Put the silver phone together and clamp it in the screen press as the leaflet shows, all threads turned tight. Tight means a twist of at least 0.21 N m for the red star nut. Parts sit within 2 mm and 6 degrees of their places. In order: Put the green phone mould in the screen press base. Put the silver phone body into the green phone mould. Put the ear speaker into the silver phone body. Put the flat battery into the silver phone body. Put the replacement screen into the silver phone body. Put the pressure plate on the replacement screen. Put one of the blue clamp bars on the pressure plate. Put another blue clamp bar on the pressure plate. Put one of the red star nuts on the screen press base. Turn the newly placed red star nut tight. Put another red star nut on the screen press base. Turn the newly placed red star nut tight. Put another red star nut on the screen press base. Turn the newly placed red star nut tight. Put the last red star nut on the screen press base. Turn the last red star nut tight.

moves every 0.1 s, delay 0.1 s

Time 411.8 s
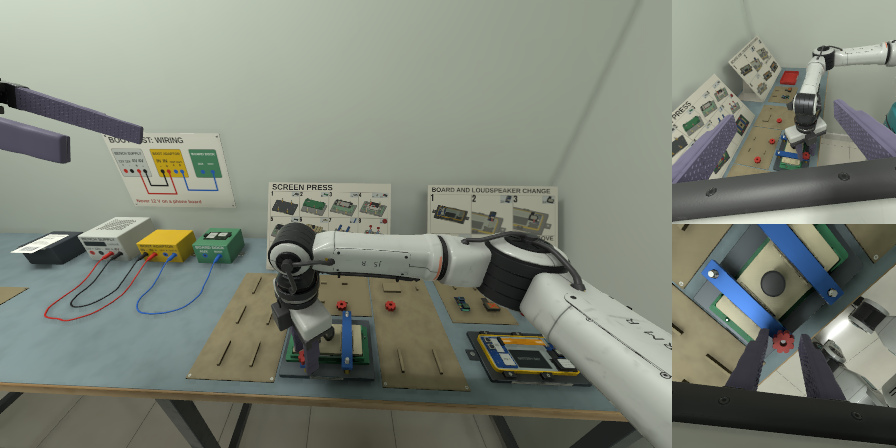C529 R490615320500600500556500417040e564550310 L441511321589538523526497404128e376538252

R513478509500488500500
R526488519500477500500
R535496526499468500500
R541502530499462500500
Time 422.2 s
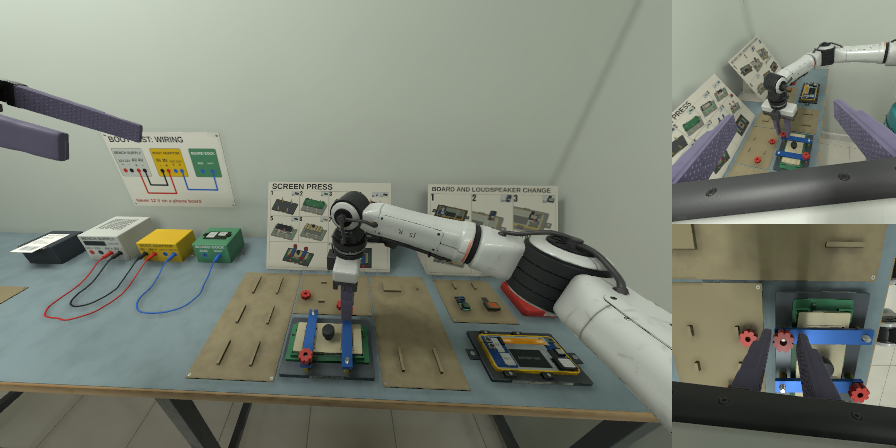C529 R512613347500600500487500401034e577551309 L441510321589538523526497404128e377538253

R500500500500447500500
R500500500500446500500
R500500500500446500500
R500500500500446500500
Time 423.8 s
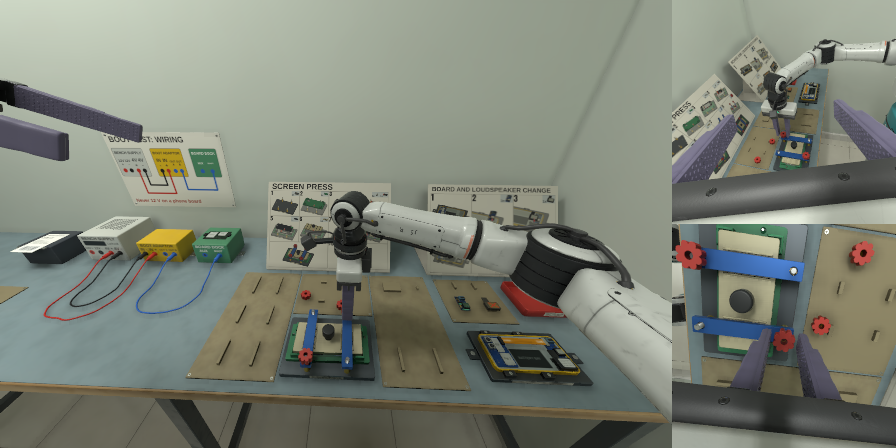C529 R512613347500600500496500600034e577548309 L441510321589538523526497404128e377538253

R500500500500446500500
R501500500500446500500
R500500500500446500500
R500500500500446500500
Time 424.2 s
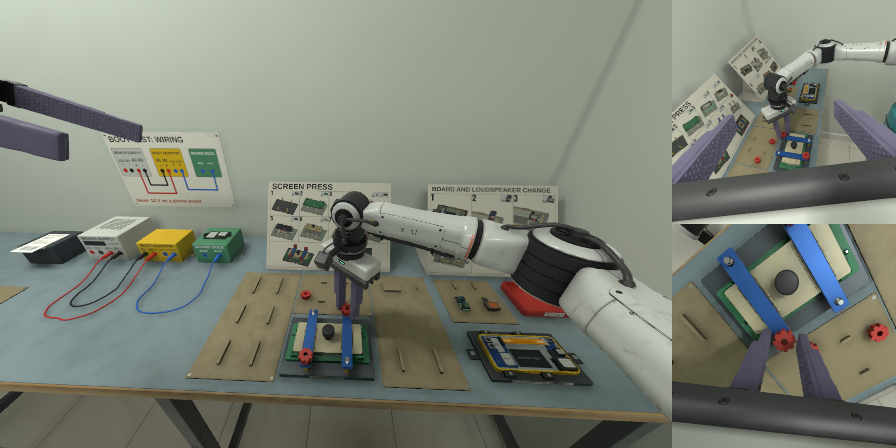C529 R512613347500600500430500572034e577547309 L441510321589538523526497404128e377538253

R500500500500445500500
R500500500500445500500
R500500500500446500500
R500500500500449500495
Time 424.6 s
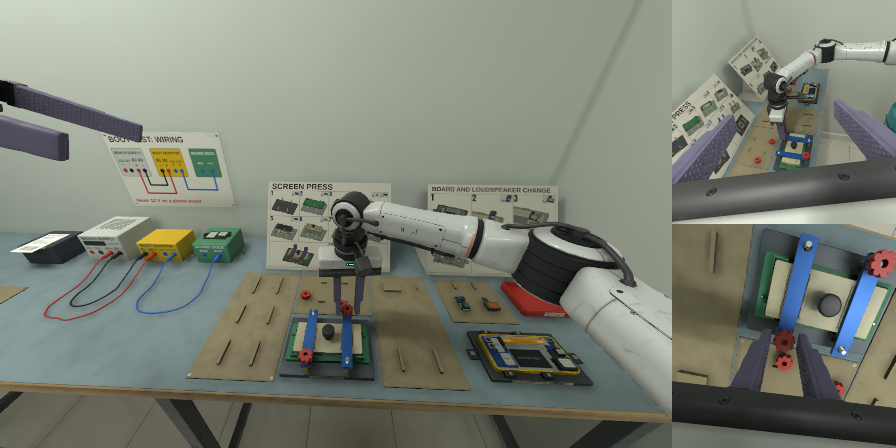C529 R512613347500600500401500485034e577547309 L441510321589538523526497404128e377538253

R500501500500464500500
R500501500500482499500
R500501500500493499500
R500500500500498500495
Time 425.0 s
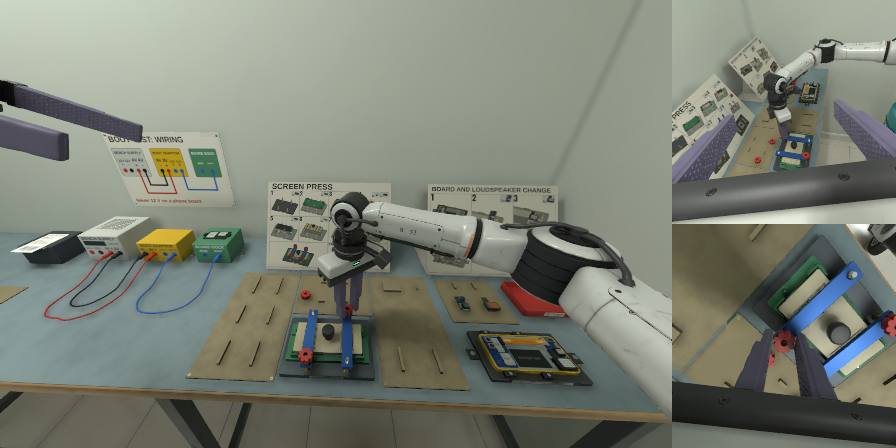C529 R512613347500600500418500443029e577547309 L441510321589538523526497404128e377538253

R500500500
R500500500500501500495
hold
R500500500500500500495
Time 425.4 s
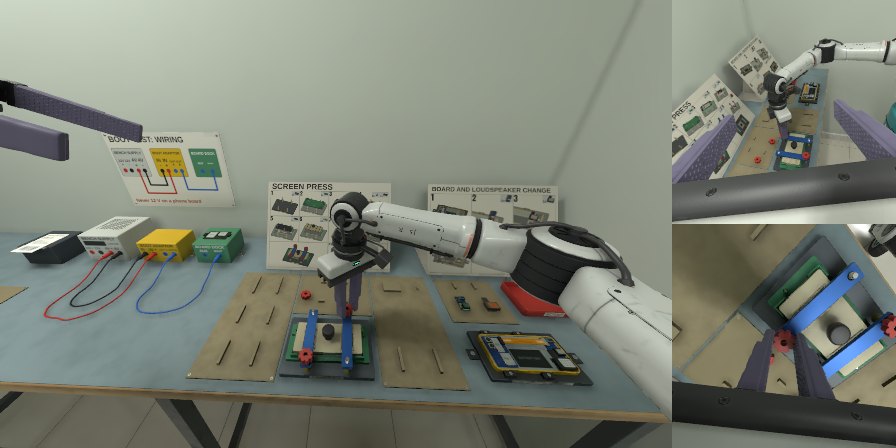C529 R512614347500600500418500443026e577547309 L441510321589538523526497404128e377538253

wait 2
R500500500500523500500
R500500500500546500500
R500500500500554500500
R500500500500555500500
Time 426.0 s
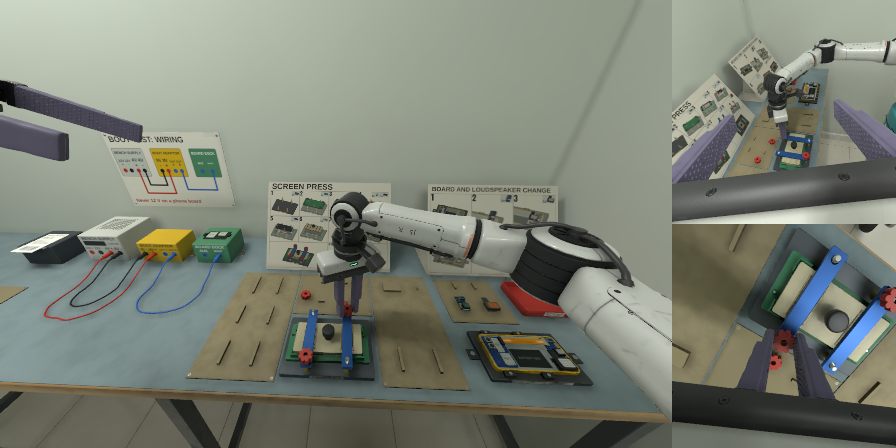C529 R512614347500600500403500474026e577547309 L441510321589538523526497404128e377538253

R500500500500554500500
R500500500500554500500
R501500500500554500500
R501500500500554500500
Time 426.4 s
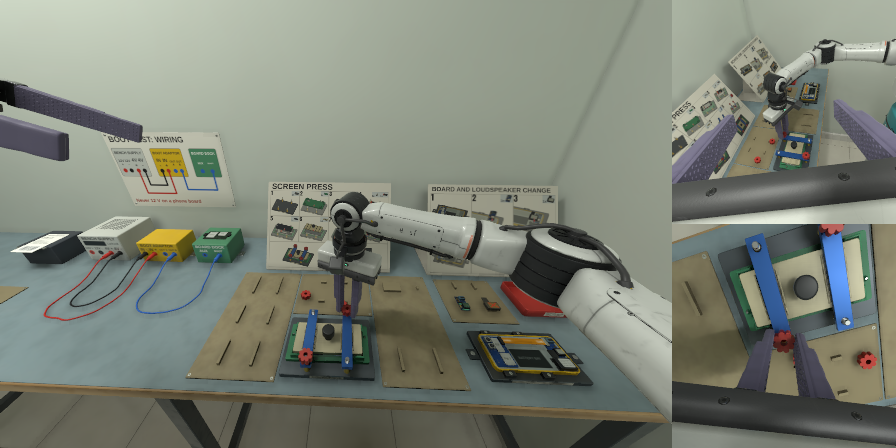C529 R512614347500600500416500555026e577548309 L441510321589538523526497404128e377538253

R501500500500555499500
R501500500500555499500
R501500500500554500500
R501500500500554500500
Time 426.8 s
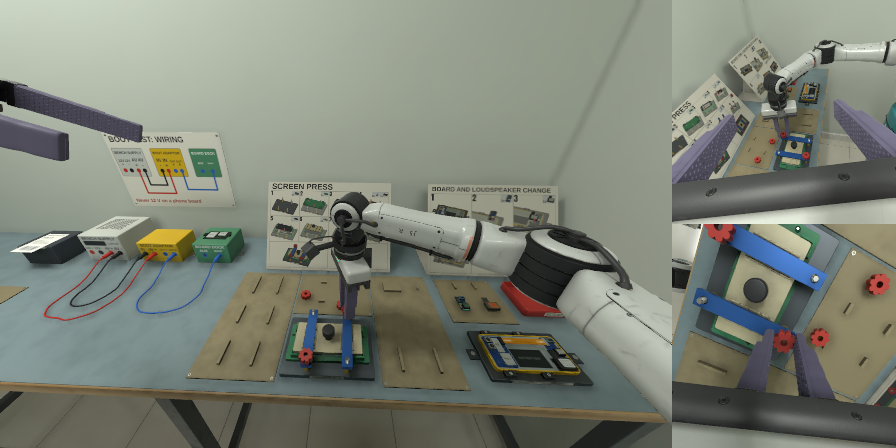C529 R512614347500600500485500599026e577548309 L441510321589538523526497404128e377538253

R501500500500555499500
R501500500500555500500
R501500499500554500500
R501500499500554499500
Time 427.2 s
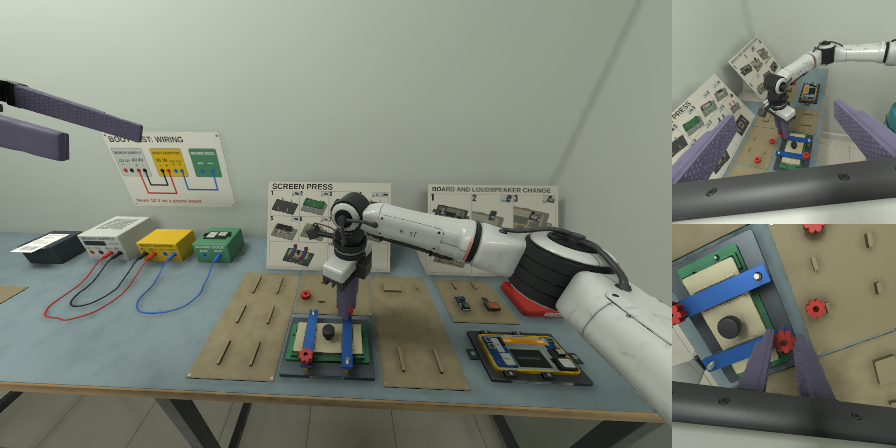C529 R512614347499600500563500577026e577549309 L441510321589538523526497404128e377538253

R501500499500554500500
R501499499500554500500
R500499499499555500500
R500499499499555500500e499499500
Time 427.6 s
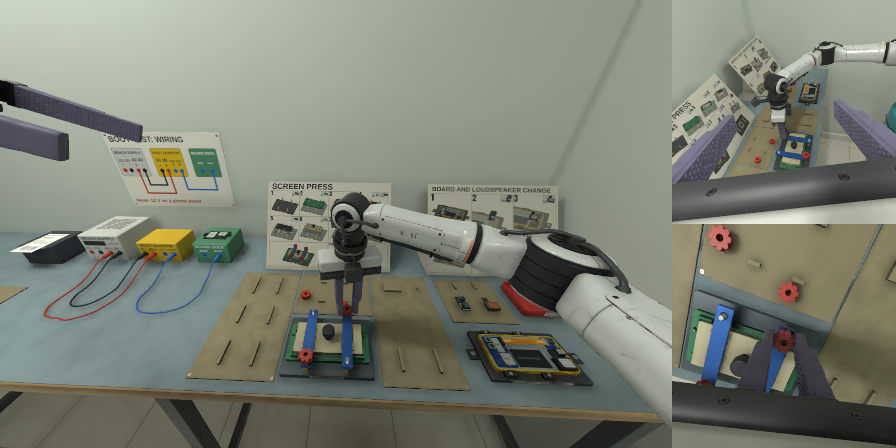C529 R512614347500600501600500505026e577550308 L441510321589538523526497404128e377538252

R500499499500554500500
R500499499500554500500
R500499499499554500500
R500499499499554500500
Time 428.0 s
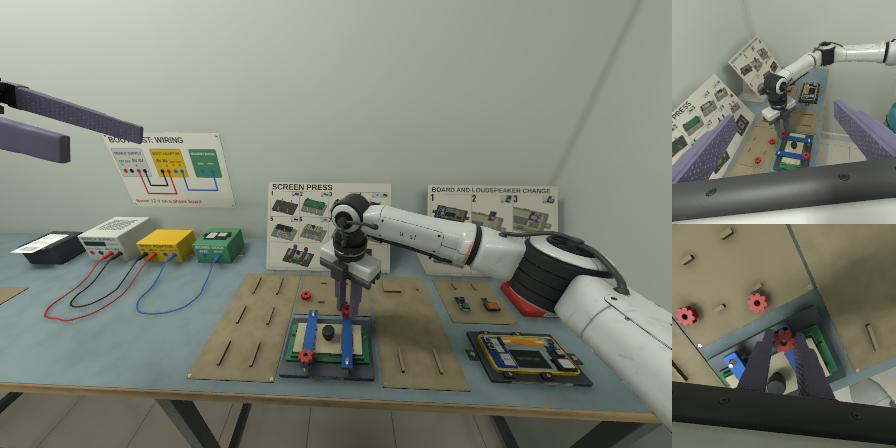C529 R512614347500600500578501437026e577551308 L441511321589538523526497404128e376538252

R500499499500555500500
R500499499500552500510
R500499500499536500505
R500499500499518500508
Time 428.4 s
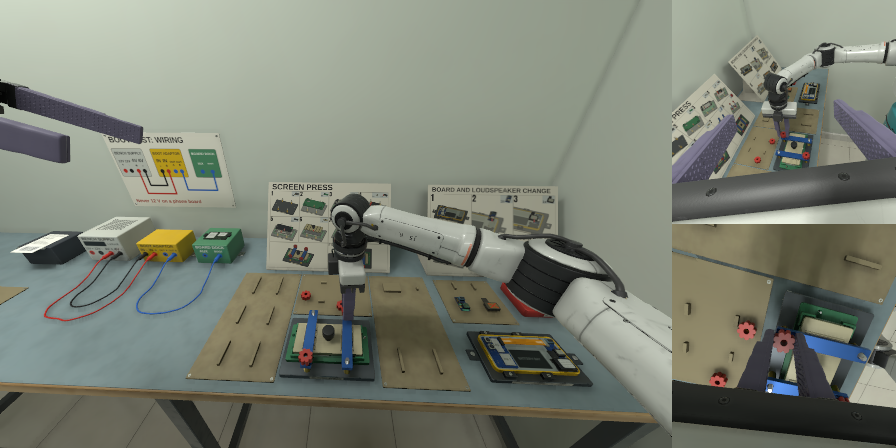C529 R512614347500600501496501400026e577552308 L441511321589538523526497404128e376538252

R500499500500507500500
R500500500500498500500
R500500500500477500500
R500500500500456500500
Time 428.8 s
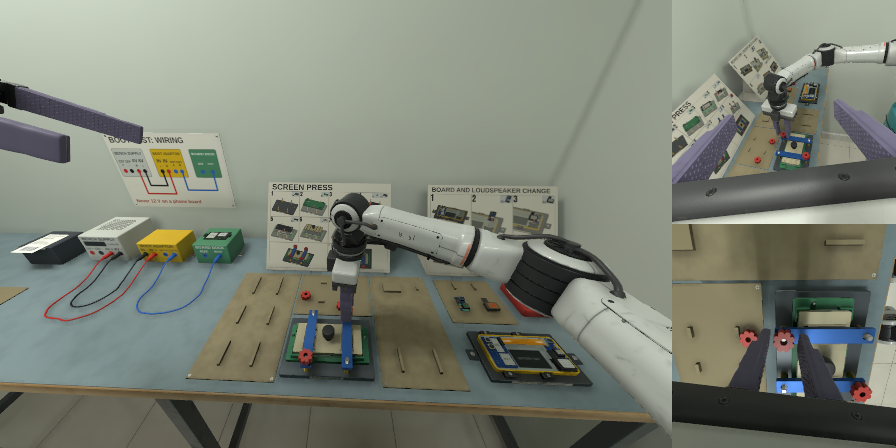C529 R512614347500600500482500402036e576552308 L441511321589538523526497404128e376538252

R500500500500447500500
R500500500500446500500
R500500500500446500500
R500500500500446500500
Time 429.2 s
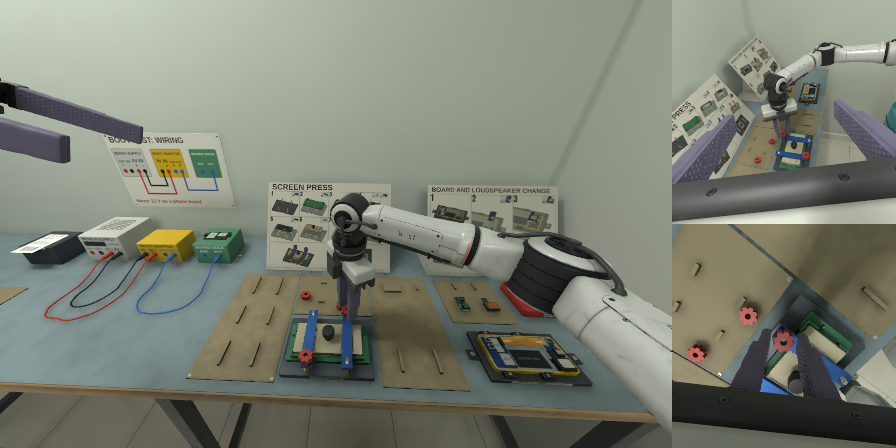C529 R512614347500600500553500415034e577551309 L441511321589538523526497404128e376538252

R500500500500446500500
R500500500500445500500
R500500500500445500500
R500500500500446500500
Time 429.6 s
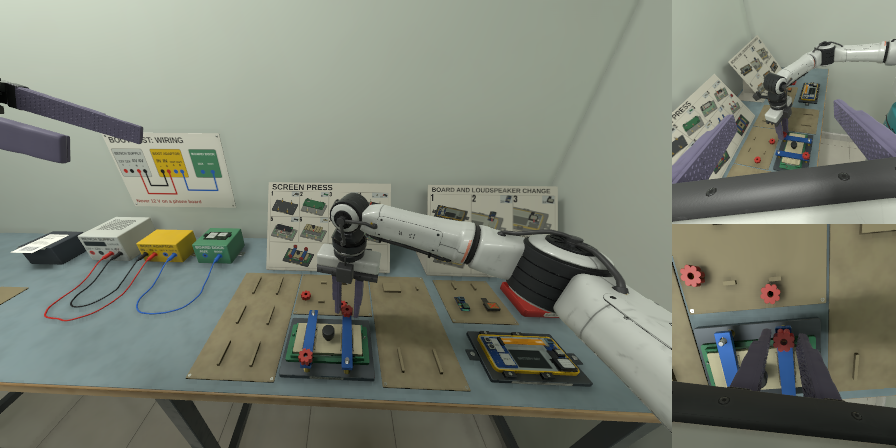C529 R512614347500600500599500483034e577550309 L441511321589538523526497404128e376538252

R500500500500446500500
R500500500500446500500
R500500500500446500500
R500500500500446500500
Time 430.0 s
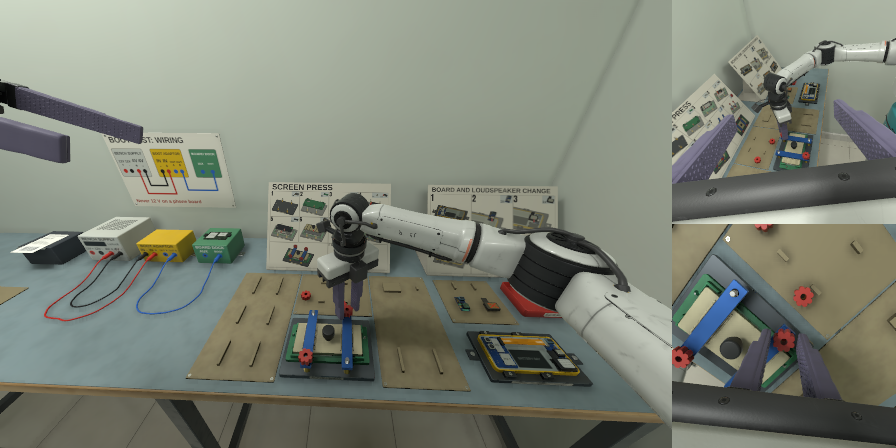C529 R512614347500600500579499562034e577549309 L441511321589538523526497404128e376538252

R500500500499445500500
R500500500499445500500
R500500500500446500500
R500500500500446500500
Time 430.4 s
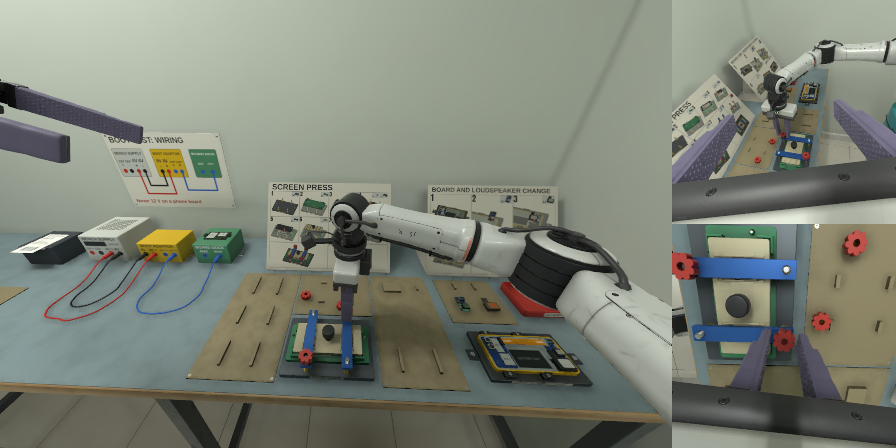C529 R512614347500600500506500600034e577549309 L441511321589538523526497404128e376538252

R500500500500446500500
R500500500500446500500
R500500500500446500500
R500500500499446500500
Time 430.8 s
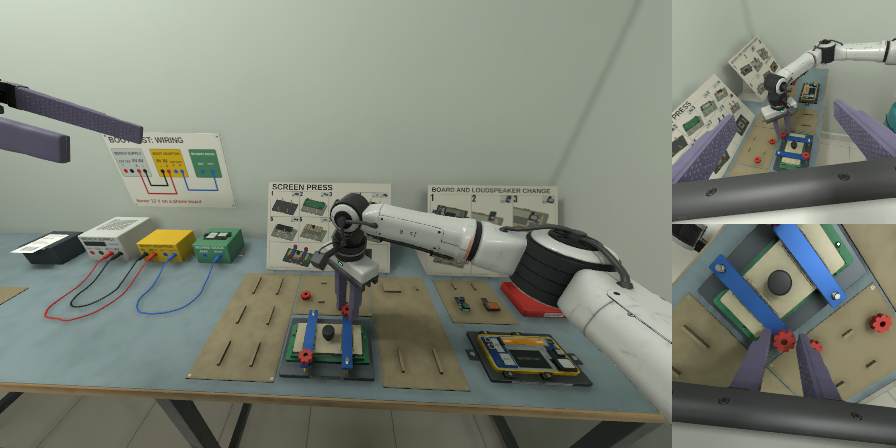C529 R512614347500600500438500579034e577548309 L441511321589538523526497404128e376538252

R500500500499445500500
R500500500500445500500
R500500500500446500500
R500500500500449500495
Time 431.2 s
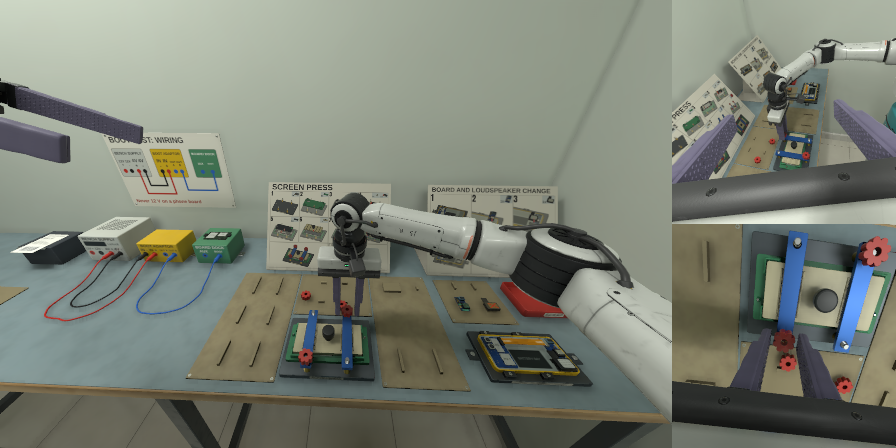C529 R512614347500600500400500506034e577548309 L441511321589538523526497404128e376538252

R500501500500464500500
R500502500500482500500
R500501500500493500500
R500500500500498500495
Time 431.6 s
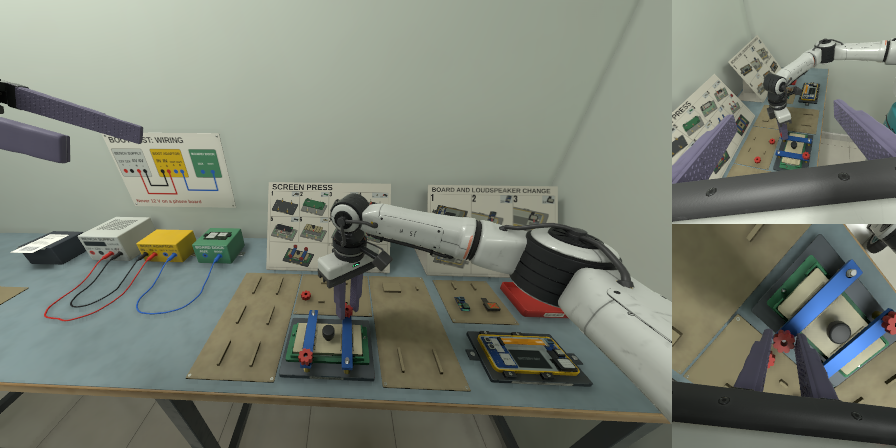C529 R512614347500600500417500444029e577548309 L441511321589538523526497404128e376538252

hold
R500500500501501500495
hold
R500500500500500500495
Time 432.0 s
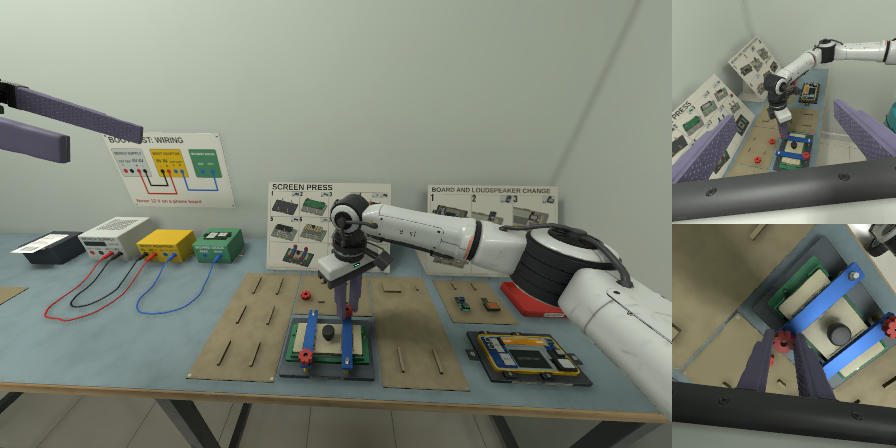C529 R512615347500600500418500443027e577548309 L441511321589538523526497404128e376538252

hold
hold
R500500500500523500500
R500500500500546500500
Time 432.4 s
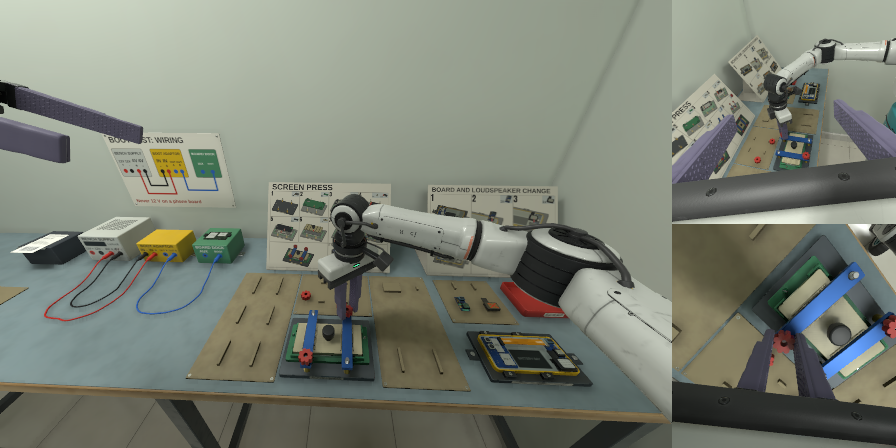C529 R512615347500600500418500443026e577548309 L441511321589538523526497404128e376538252

R500500500500554500500
R500500500500554500500
R500500500500554500500
R500500500500555500500
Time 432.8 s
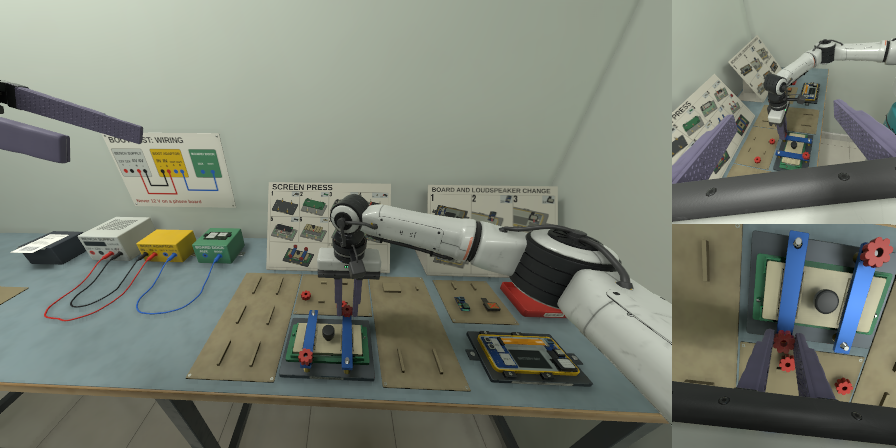C529 R512615347500600500401500516026e577548309 L441511321589538523526497404128e376538252

R501500500500555500500
R501500500500554500500
R501500500500554500500
R501499500500554500500
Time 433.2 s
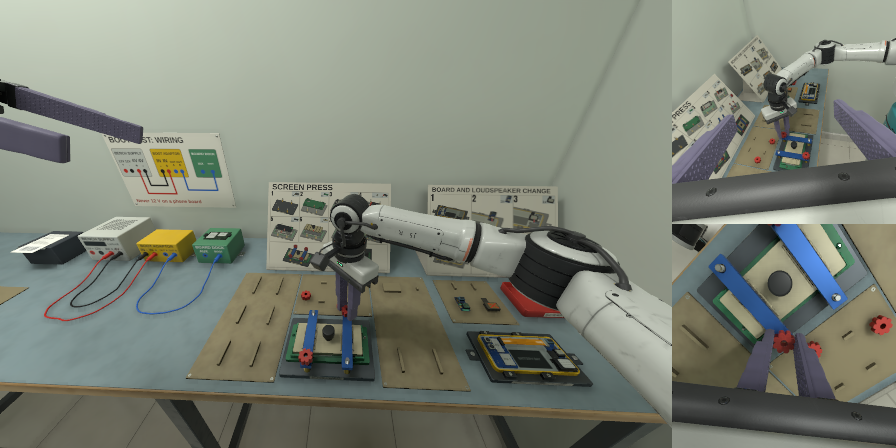C529 R512615347500600500446500584026e577549309 L441511321589538523526497404128e377538252

R501499500500555500500
R501499500500555500500
R501499500500554500500
R501499500500554500500e501497500
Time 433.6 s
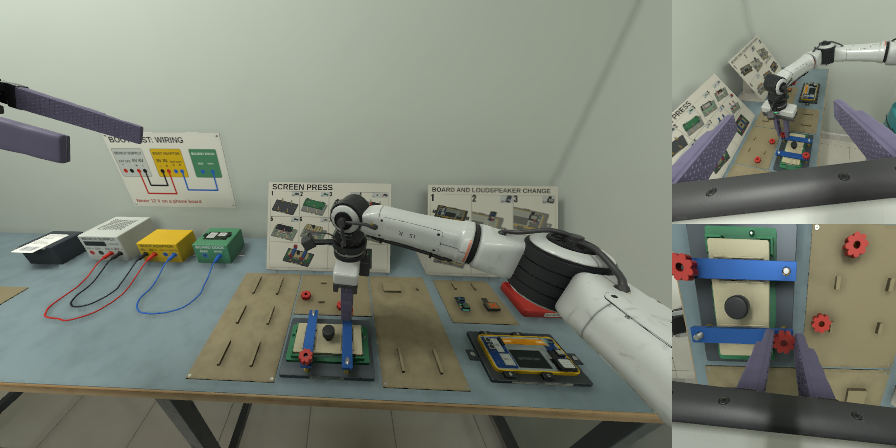C529 R512615347500600500527500596026e577550309 L441511321589538523526497404128e377538252

R501499499500555500500
R501499499500555500500
R501499499500554500500
R501499499499554500500
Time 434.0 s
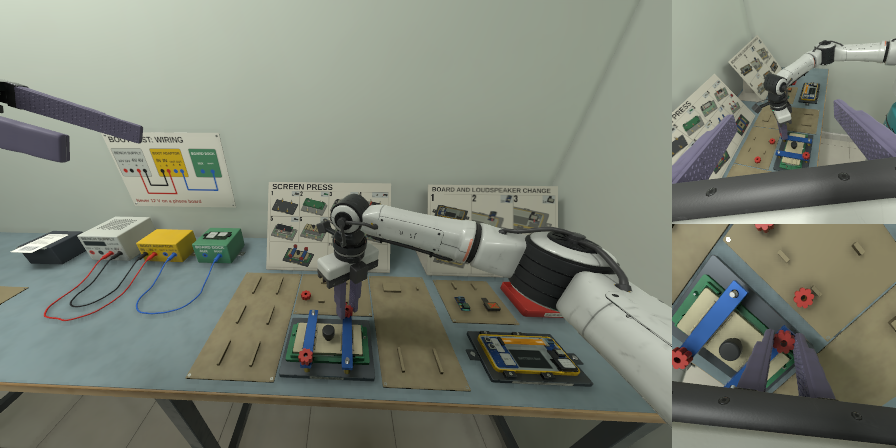C529 R512615347500600500590500545026e577549308 L441511321589538523526497404128e377538252

R501499499499554500500
R500499499500554500500
R500499499500554500500
R500499499500554500500
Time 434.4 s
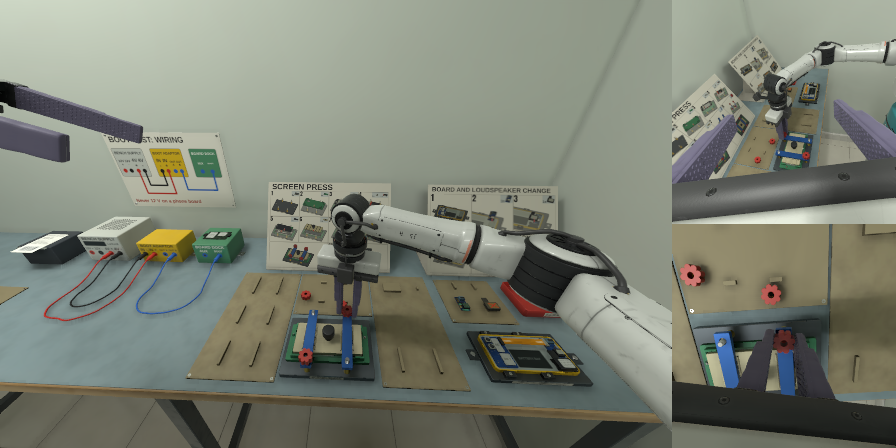C529 R512615347500600500593500464026e577550308 L441511321589538523526497404128e377538252

R500499499500555500500
R500499499500555500500
R500499499500554500500
R500499499500551500510
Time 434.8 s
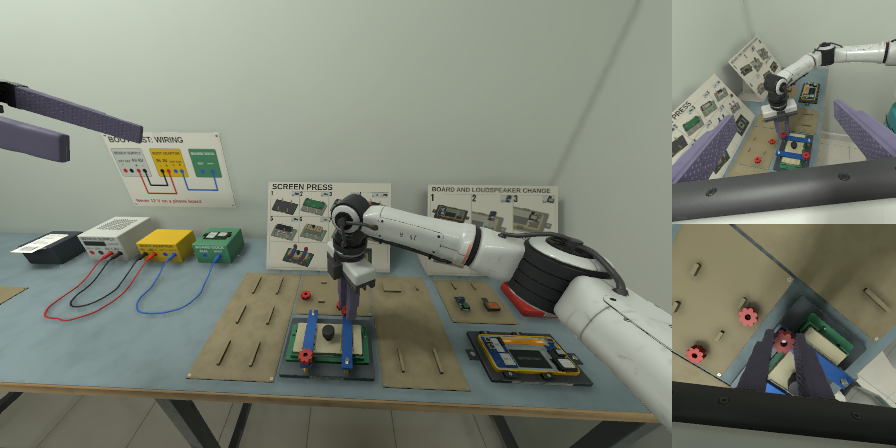C529 R512615347500600500535500406026e577551308 L441511321589538523526497404128e377538252

R500499500500535500505
R500499500500518500508
R500499500500507500500
R500500500500498500500
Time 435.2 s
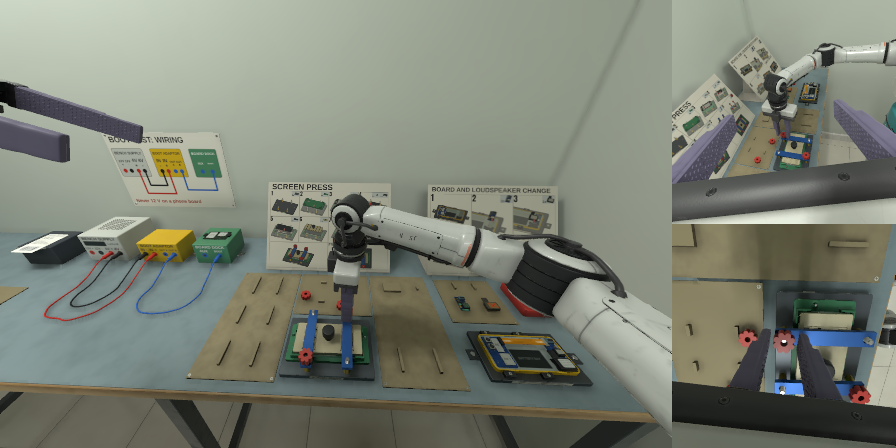C529 R512614347500600500481500402036e577552308 L441511321589538523526497404128e377538252

R500500500500477500500
R500500500500456500500
R500500500500447500500
R500500500500446500500
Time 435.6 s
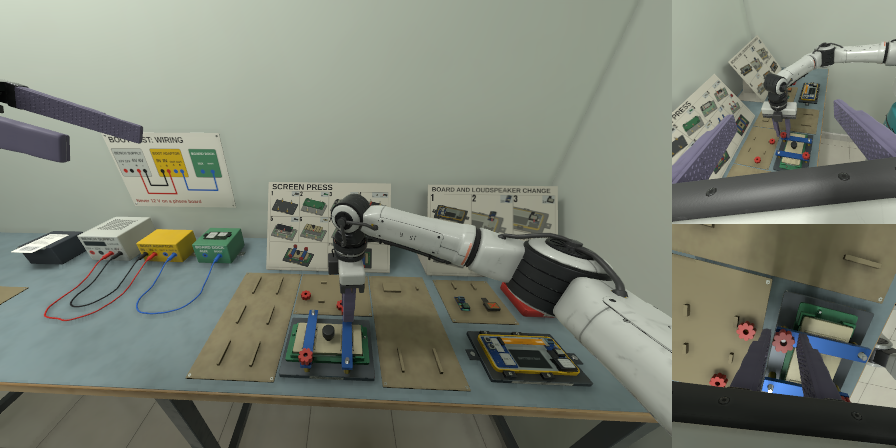C529 R512614347500600500515500401034e577551308 L441511321589538523526497404128e376538252

R500500500500446500500
R500500500500445500500
R500500500500445500500
R500500500500446500500
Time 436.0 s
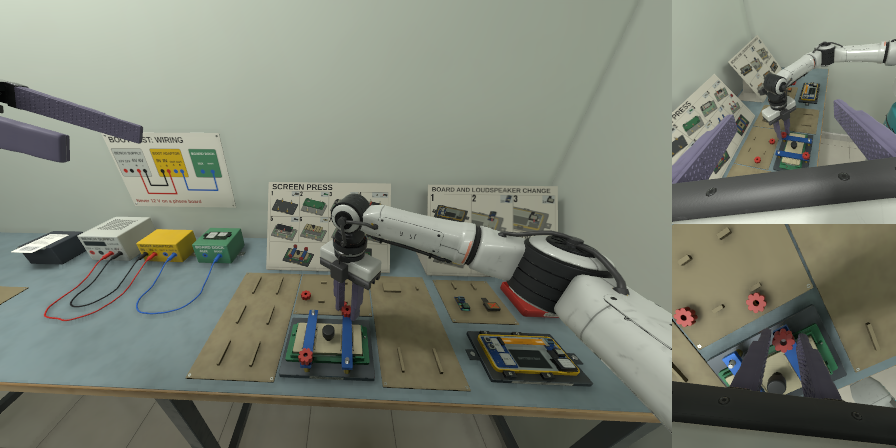C529 R512614347500600500583500445034e577550309 L441511321589538523526497404128e376538252

R500500500500446500500
R500500500500446500500
R500500500500446500500
R500500500500445500500
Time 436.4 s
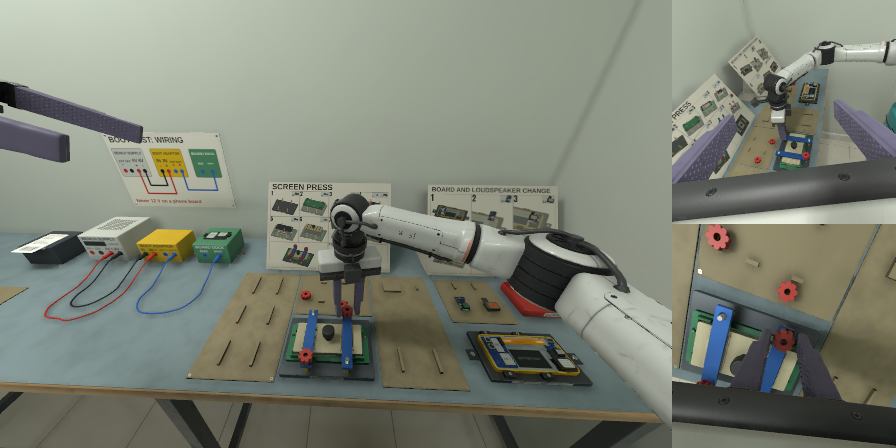C529 R512614347500600500597500525034e577550309 L441511321589538523526497404128e376538252

R500500500500445500500
R500500500500446501500
R500500500500446501500
R500500500500446500500
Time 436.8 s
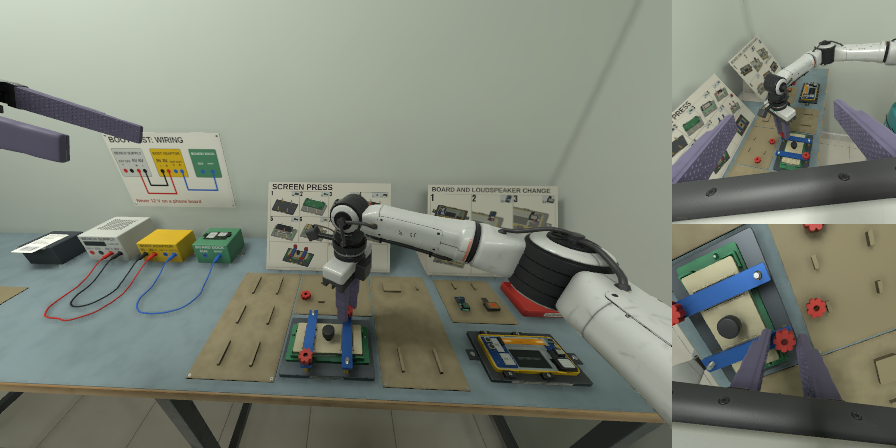C529 R512614347500600500546500589034e577549309 L441511321589538523526497404128e377538252

R500500500500446500500
R500500500500446500500
R500500500500446500500
R500500500500445500500
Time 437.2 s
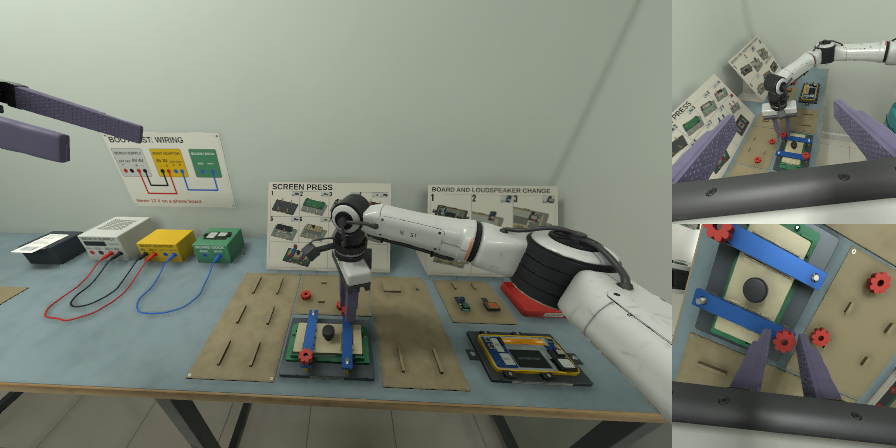C529 R512614347500600500465500594034e577548309 L441511321589538523526497404128e377538252

R500500500500445500500
R500500500500446500500
R500500500500446500500
R500500500500446500500
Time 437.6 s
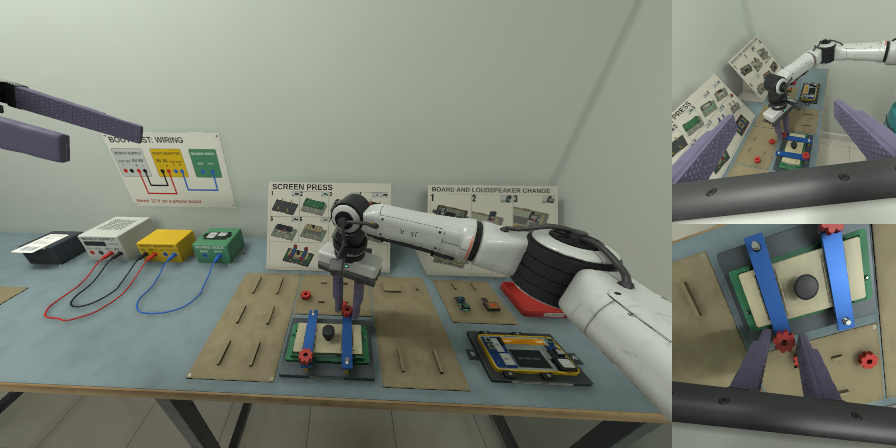C529 R512614347500600500407500537034e577548309 L441511321589538523526497404128e376538252

R500500500500446500500
R500500500500449500495
R500501500500464500500
R500501500500481500500
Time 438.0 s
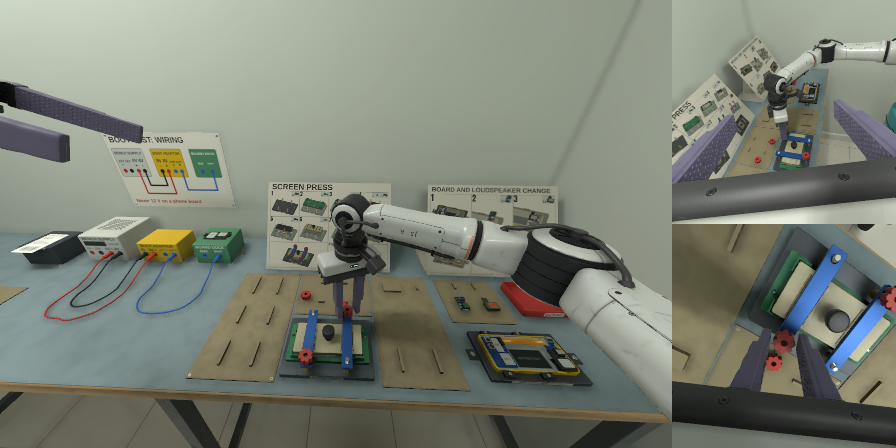C529 R512614347500600500410499457034e577548309 L441511321589538523526497404128e376538252

R500501500
R500501500500499500495
hold
R500500500501500500495
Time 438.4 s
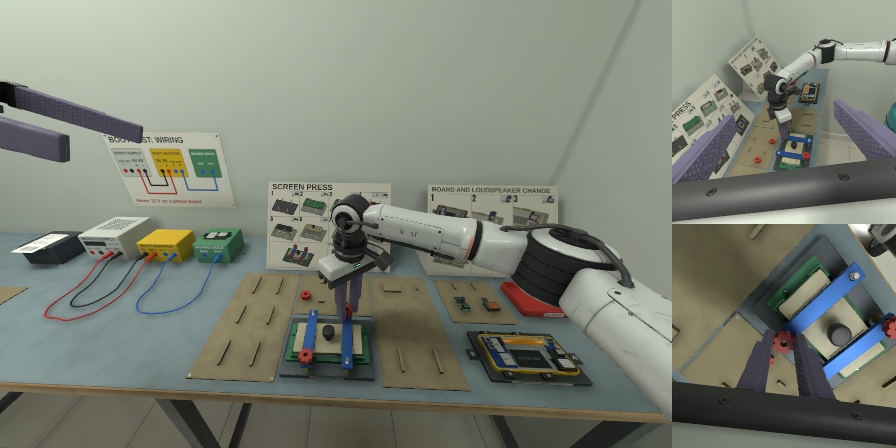C529 R512615347500600500418499443027e577548309 L441511321589538523526497404128e376538252

hold
R500500500500500499495
hold
hold
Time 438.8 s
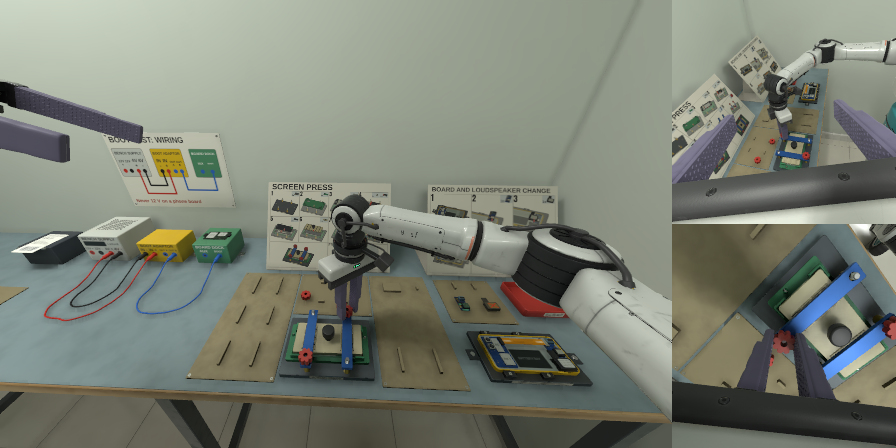C529 R512615347500600500418500442027e577548309 L441511321589538523526497404128e376538252

R500500500500523500500
R500500500500547500500
R500500501500554500500
R500500501500554500500
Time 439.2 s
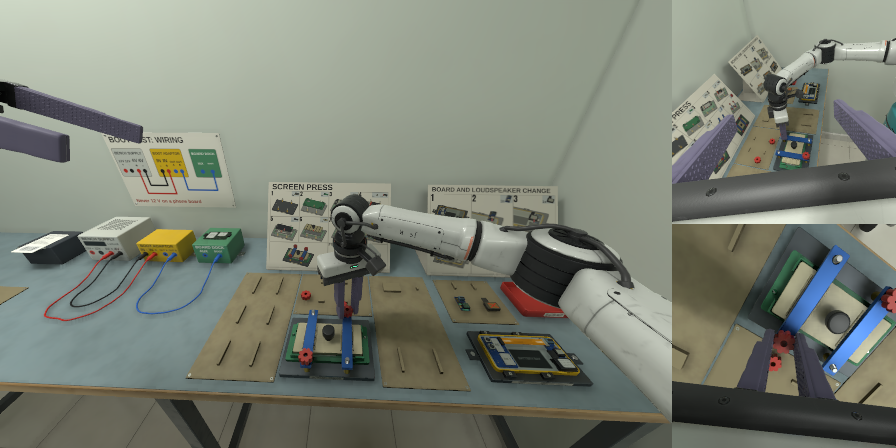C529 R512615347500600500403500474027e577548309 L441511321589538523526497404128e377538252

R500500501500554500500
R500500501500554500500
R501500501500555500500
R501500500500555500500
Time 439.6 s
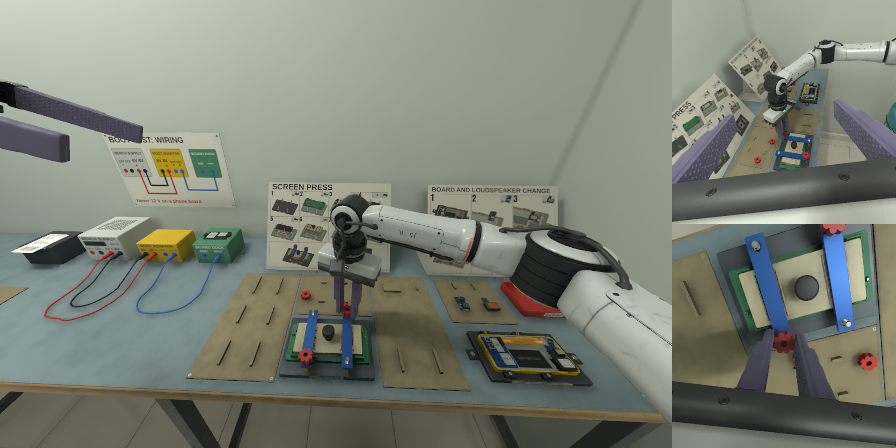C529 R512615347500600500416500554027e577549309 L441511321589538523526497404128e377538253

R501500500500554500500
R501500500500554500500
R501500500500555500500
R501500500500555500500
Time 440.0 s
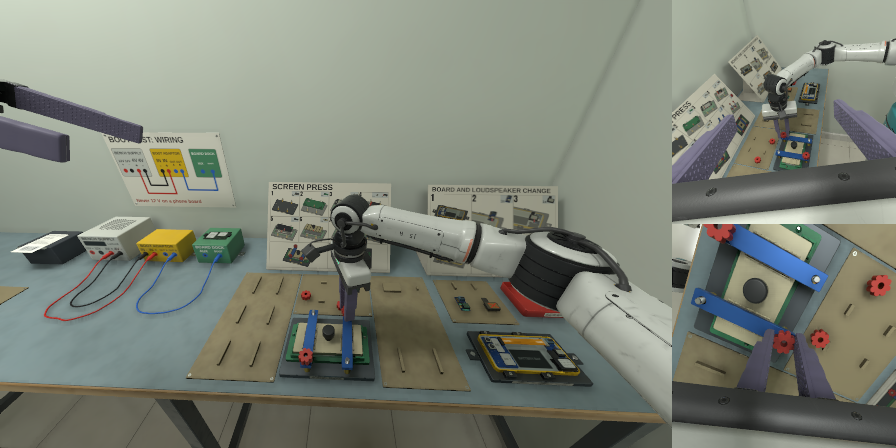C529 R512615347500600500484500599026e577549309 L441511321589538523526497404128e377538252

R501500500500554500500
R501500499499554500500
R501500499499555500500
R501500499500555500500e501498500
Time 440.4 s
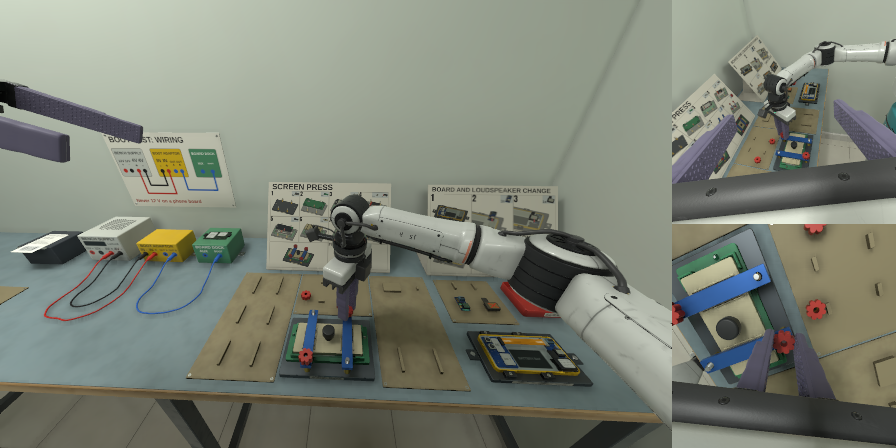C529 R512615347500600500563500578026e577550309 L441511321589538523526497404128e377538252

R501500499500554500500
R501500499499554500500
R501500499499554500504
R500500499500554500500
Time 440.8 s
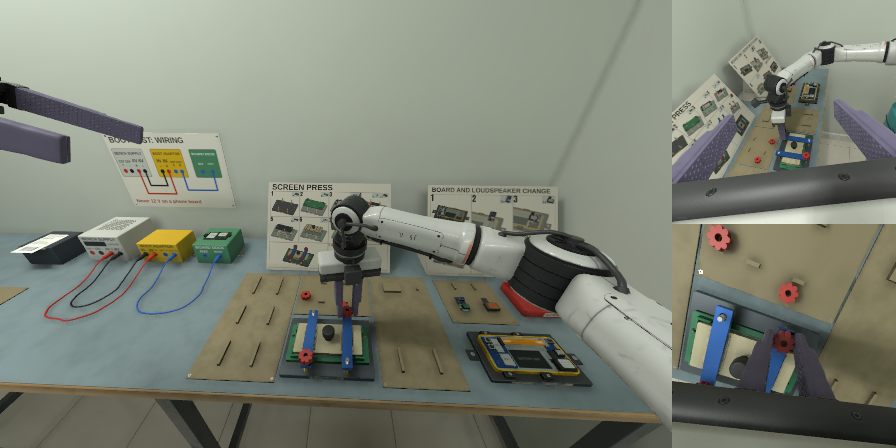C529 R512615347500600500600500505026e577550309 L441511321589538523526497404128e377538252

R500500499500554500500
R500500499499554500500
R500499499499555500500
R500499499500555500500
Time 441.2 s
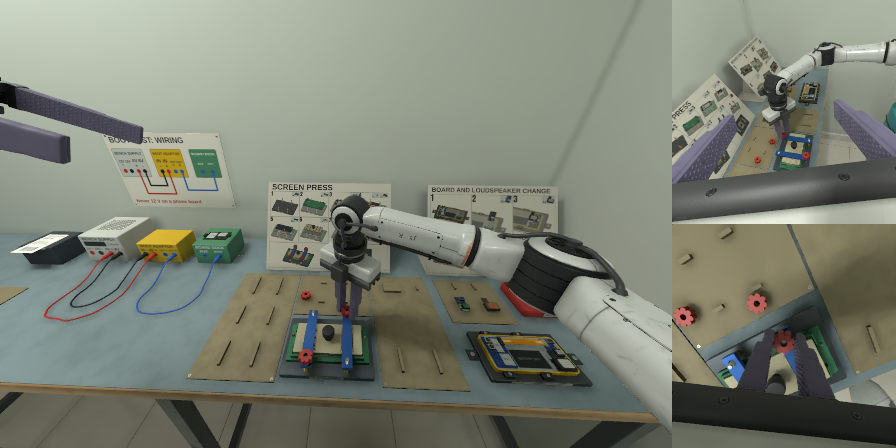C529 R512615347500600500571500430026e577551308 L441511321589538523526497404128e376538252

R500499499500554500500
R500499499499551500510
R500499500499536500505
R499499500500519500508
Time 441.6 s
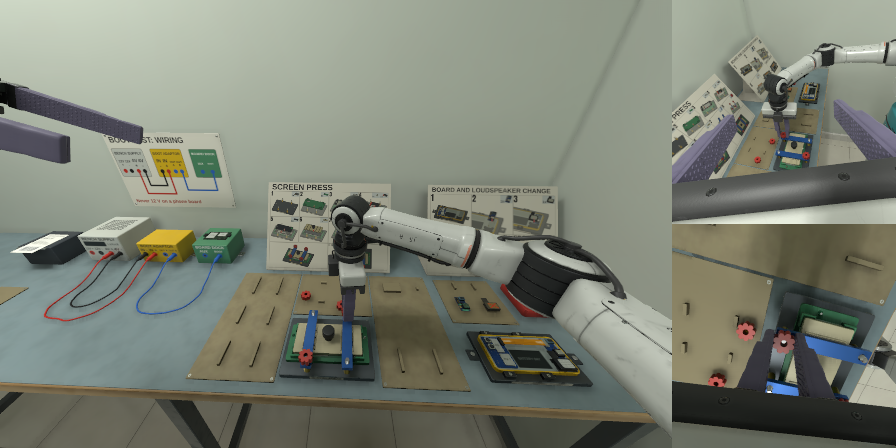C529 R512615347500600500497500400026e577553308 L441511321589538523526497404128e376538252

R499499500500508500500
hold
hold
R501501500500496500500
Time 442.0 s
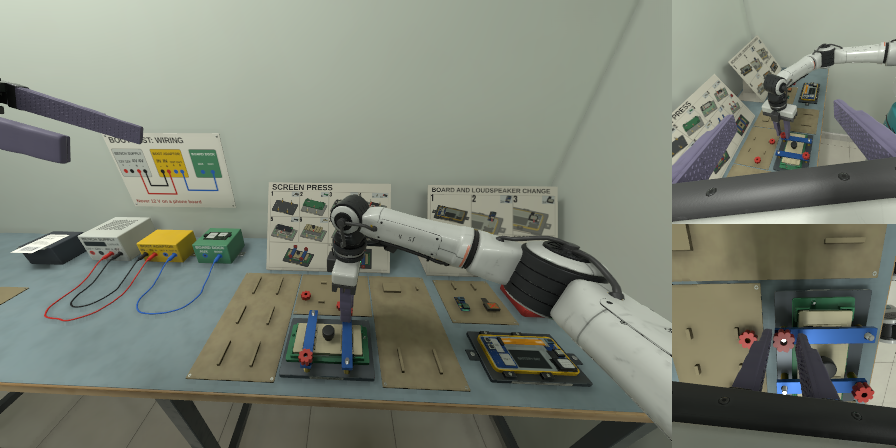C529 R512615347500600500479500402031e576553308 L441511321589538523526497404128e376538252

R501501500500478500500
R500500500500459500500
R500500500500451500500
R500500500500449500500
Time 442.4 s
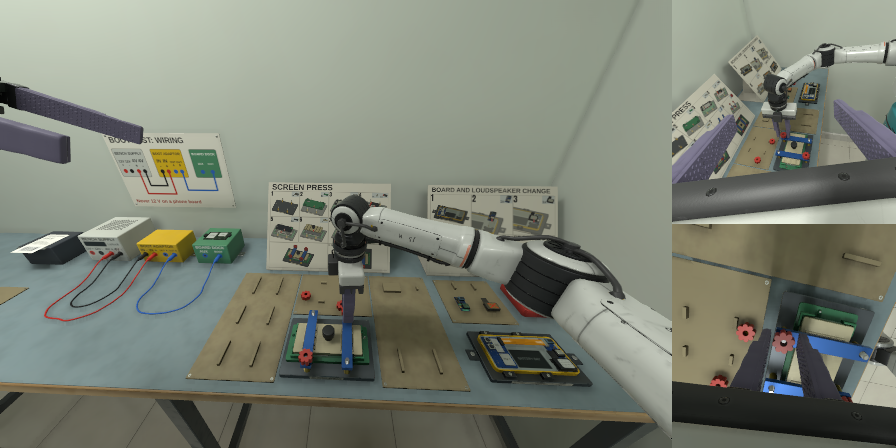C529 R512615347500600500512500401034e577552308 L441511321589538523526497404128e376538252

R500500500500449500500
R500500500500449500500
R500500500500449500500
R500499500500450500500
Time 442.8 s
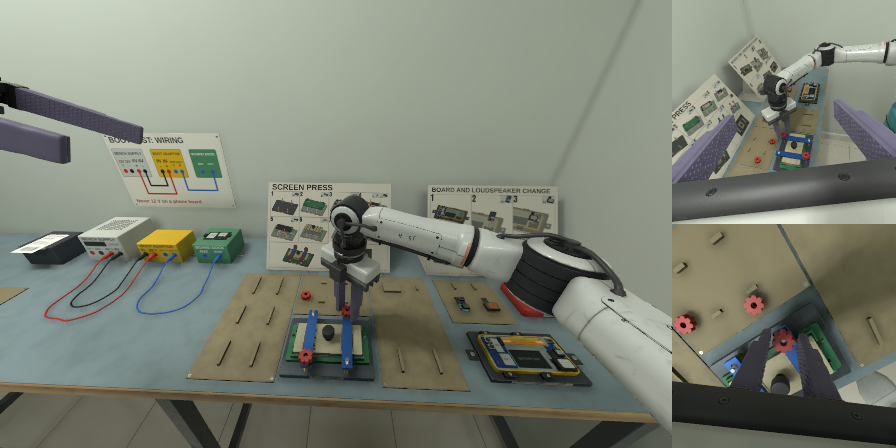C529 R512615347500600500579500438034e576551309 L441511321589538523526497404128e376538252

R500499500500450500500
R500500500500449501500
R500501500500449501500
R500500500500449500500
